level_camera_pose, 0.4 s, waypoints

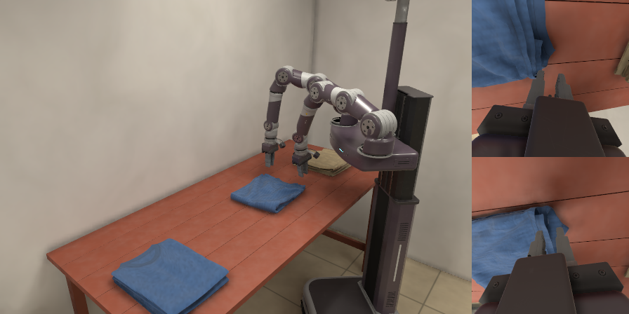R 173 792 1845, -2 100 -2, 61 3 79, 22. L 338 795 1724, 15 98 15, 76 -21 61, 22. Base. Camera 1690, -1 38 93, 100 2 0
R543698711498600498561503579022 L584699681515598515576479561022 B500500500

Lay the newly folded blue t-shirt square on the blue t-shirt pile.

R543699711497600496559505581079 L584700681510599511578485561064
